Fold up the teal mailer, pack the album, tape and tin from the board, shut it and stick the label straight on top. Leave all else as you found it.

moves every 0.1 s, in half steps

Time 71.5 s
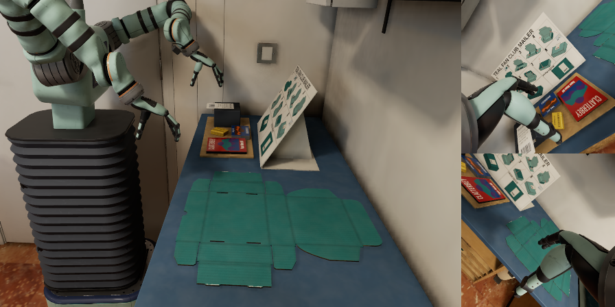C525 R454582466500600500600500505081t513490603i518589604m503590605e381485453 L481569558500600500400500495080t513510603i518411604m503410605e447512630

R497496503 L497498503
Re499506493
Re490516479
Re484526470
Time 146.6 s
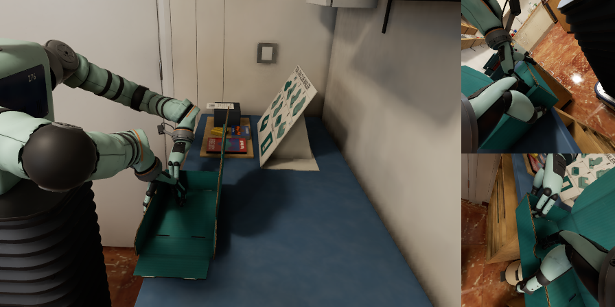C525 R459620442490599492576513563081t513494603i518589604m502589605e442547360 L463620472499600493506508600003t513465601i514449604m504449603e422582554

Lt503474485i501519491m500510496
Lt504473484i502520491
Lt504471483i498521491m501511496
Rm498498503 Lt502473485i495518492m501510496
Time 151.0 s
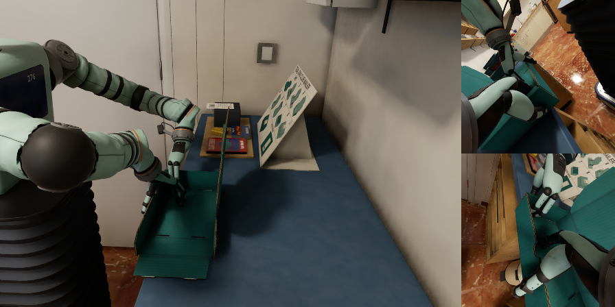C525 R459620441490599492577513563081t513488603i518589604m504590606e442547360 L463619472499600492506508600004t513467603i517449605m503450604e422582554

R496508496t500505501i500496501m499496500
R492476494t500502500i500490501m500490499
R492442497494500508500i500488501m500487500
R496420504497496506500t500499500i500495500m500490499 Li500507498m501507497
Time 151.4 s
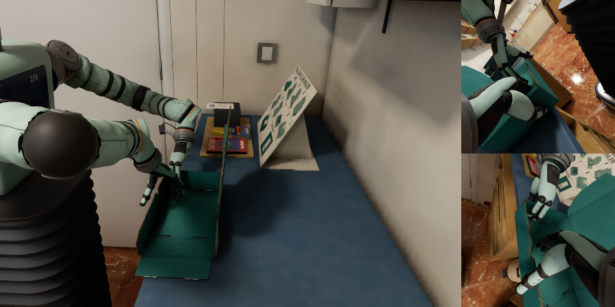C525 R458612441487599490576517563076t513490603i518578605m503580605e442542360 L464619472499600492506508600004t513466603i517449605m503449604e422582554

R504426510496488504500i500497500m500495500 Lt500488495
R523450517496478504500t500514504i499493501m500497500
R541470524496470504500t500502501i500499500m500499500
R548480525496466504500t500505500i500500499
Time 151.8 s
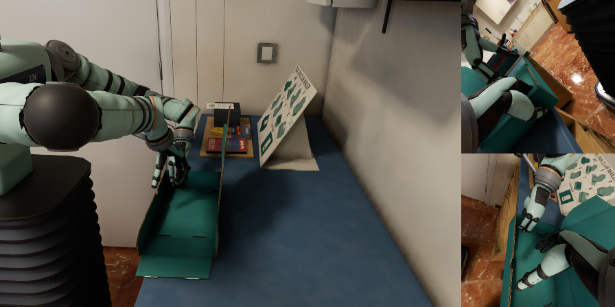C525 R465603445486598484563521575067t513496605i518575606m503576605e443534363 L464619472499600492506508600004t513466603i518449605m504449604e422582554

R549482524496466504500i500502499
R545482525497466503500t500502499
R537484528497466500500t499503499 Lt500489496
R527488530497464500500t500505501i500497501m500499500
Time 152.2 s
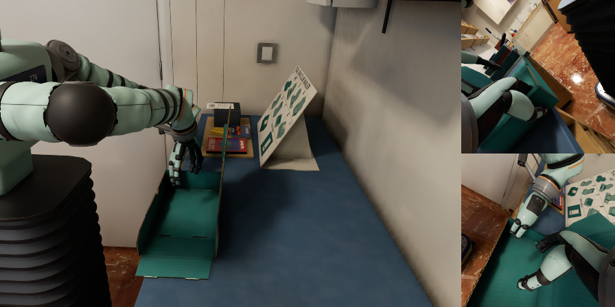C525 R474600451489597478541525588064t513499604i518576605m503576605e446535371 L464619472499600492506508600004t513466603i518449605m504449604e422582554

R518494533499464501500t500504500i500501500m500501500
R511496537499466501500i500501500
R507502535499468499500m500501500
R504512533499470499500 Lt500490496i500506498m500506497
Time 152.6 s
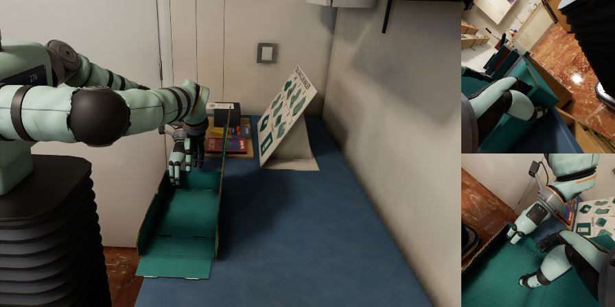C525 R477600459494596474517527595061t513503604i518576605m503577605e448539381 L464619472499600492506508600004t513466603i518449605m504449604e422582554

R503516525499476499500
hold
R499500501
R497498497501500499500
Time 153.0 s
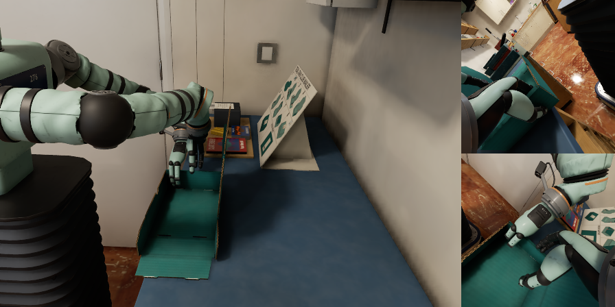C525 R478602461497596473509527596061t513502604i518576605m503577605e448542386 L464619472499600492506508600004t513466603i518449605m504449604e422582554

hold
R497498497500500500500
R499500499 Lt500489496m500507497
R504504499
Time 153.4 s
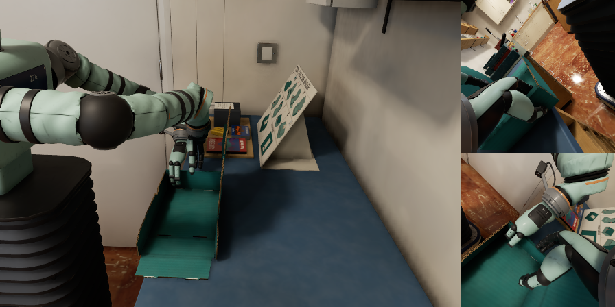C525 R478602461497596473509527596061t513502604i518576605m503577605e448542385 L464619472499600492506508600004t513466603i518449605m503449604e422582554

R506510497
R501514499
R497516497
R497516494
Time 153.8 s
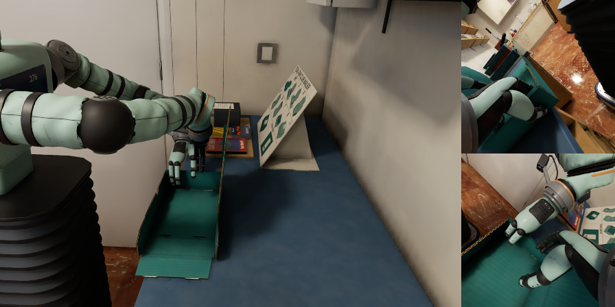C525 R479605461497596474509526596060t513502604i517575605m503575605e448545386 L464619472499600492506508600004t513466603i518449605m503449604e422582554

R497520494
R497526494
R499524496i500503500m500504501 Lt501491497i499505499m501506497
Ri500503500m500507502
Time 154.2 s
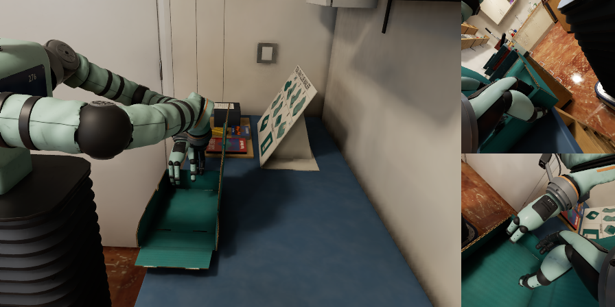C525 R479607461498597476509524597058t513503604i517575605m503572604e448547385 L464619472500600493506507600005t513468604i518450605m504450604e422582554

Rm500508502 Lt500492497i500503499m500505498
Ri501503500m500508502 Lt500493497i500502499m500504498
Rm500508501 Lt500494498m500503499
Ri500500499
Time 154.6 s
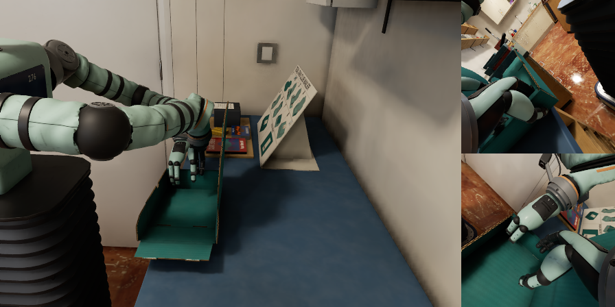C525 R479608461498597476509524597062t513503604i518578606m504576605e448547385 L464619472499600493506507600006t512469604i517450605m504450604e422582554

Ri500499500m500507501 Lt501489496i500503499m500504498
Lt501487495
R499506493i500499500 Li500503499
R499494490m499500501 Lt501487495
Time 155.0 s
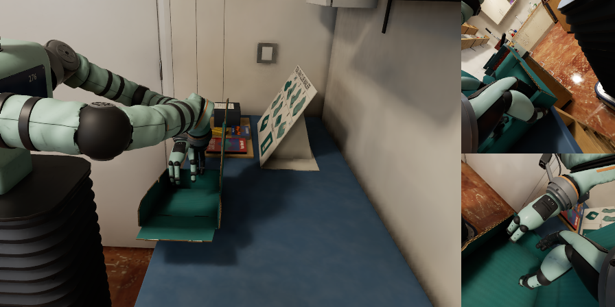C525 R479607461497597476509524597064t513503604i518577605m504582606e448547384 L464620472499600492506508600005t513468603i518450605m503451604e422582554

R497482492m499497501 L499496496506500500500t501486495i500504499
R497474497m499498500 L497498494513500499500t501486495i500506498
R497472503m500497499 L497498494516500499500i500508497m501506497
R496474507m500497499 L496498496518500499500t501489495
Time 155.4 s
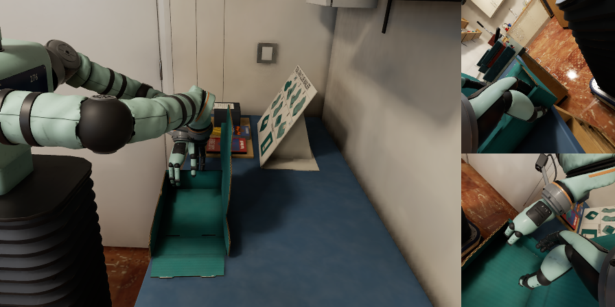C525 R479603461497596473509527596062t513503604i518576605m503578606e448544385 L464620472500600502506498600004t513466603i518448605m504450604e424580553

R497482506 L496498496520500500500t501489496i499508498
L499500496518500499500
R499496499 L500500497513500499500t500486494i499509497
Lt500487495i500508497m500505498
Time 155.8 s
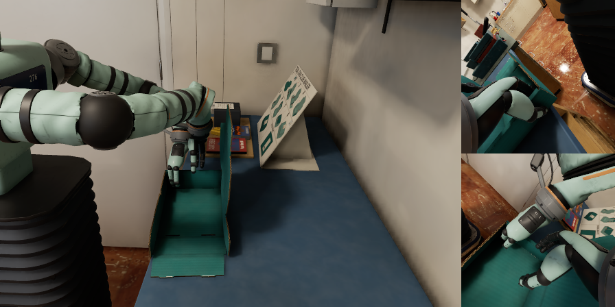C525 R479602461497596473509527596061t513503604i518576605m503577605e448543386 L464620472500599513506487599004t514467603i517449605m504450604e429577550

Lt500489496i500507498
Li500506498
Lt500488495
R493498499500498500500 L496500501
R489498500 L490500501500504500500
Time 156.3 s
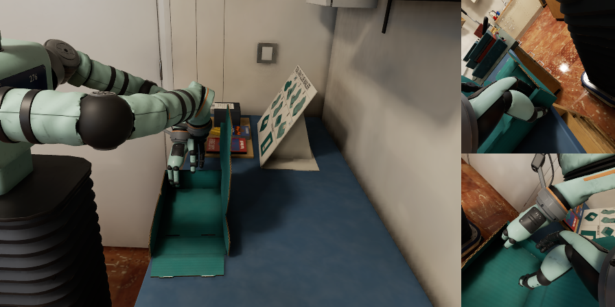C525 R478602461497596473508527596061t513503604i518576605m503577605e448543386 L463620472500599513506487599005t513467603i518449605m504450604e429577550

R486498503 L486500503500506500500
R486498503e501494504 L484500504500506500500
R484498501 L484500504500506500500
R484498501 L486500503500506500500
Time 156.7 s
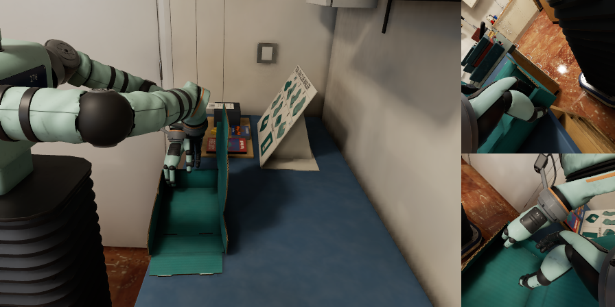C525 R476602462497596473508527596061t513503604i518576605m503577605e448541385 L461620473501599513511487599005t514467603i518448605m504451604e428576552

R487498501 L486500503501506501500t500487495i500508498
R487498501 L484500501501506501500
R489498500500498500500 L487500501500506500500
Lt499489496i499507498m500504499
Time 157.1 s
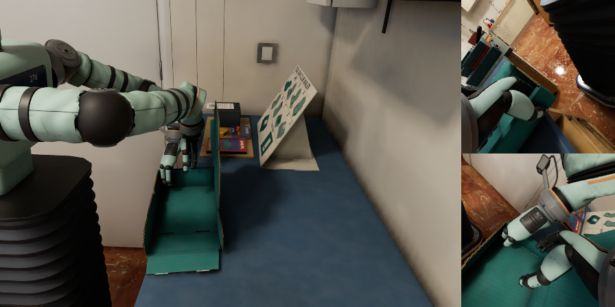C525 R474602462497596473507527596061t513503604i518576605m503577605e448541385 L459620473502599513515487598004t514467603i518448606m504451604e427576552

R496498499500500500500 L497498500t498490496m500503499
R499498499 Lt498491497i500506498
Lt498493497i500505498
R500498506500492500500 Lm500502499
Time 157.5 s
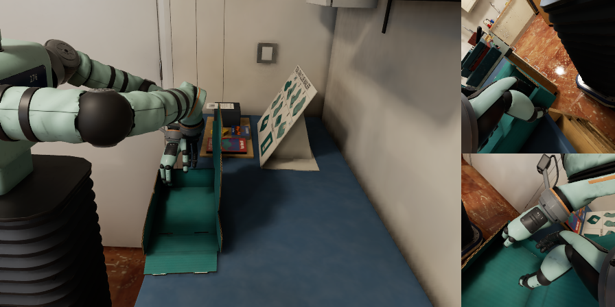C525 R474602463497596473507527596061t513503604i518576605m503577605e448541385 L459620473501599513515487598005t514467604i517448605m504451604e427576552

R501500516500480500500 Lt498492497i500504499
R501506513500482500500 Lt499489496i500505499m500503499
R500514506 Lt499485494i500508498m500504498
R499520499 Lt499486494
